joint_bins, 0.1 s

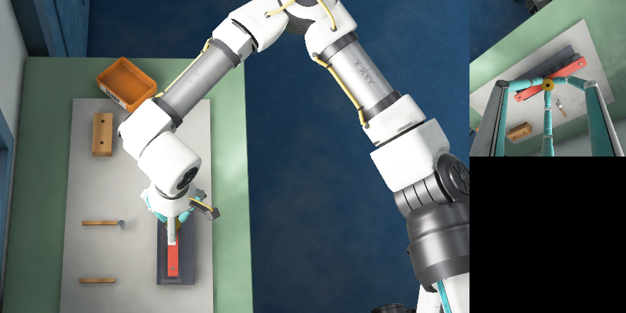R joints -48 115 49 108 -79 79 -163, 471 -311 99, 0 0 -100, 94 34 0, 24, tips 0 -18 199, 16 9 199, -15 9 199. Torso joints 281. Base. Camera 540 180 1544, -13 -39 -91, -98 18 7

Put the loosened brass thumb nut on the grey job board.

129 128 128 128 129 129 128 13 128 128 128 128 128 128 128 128 128 128 128 128 128
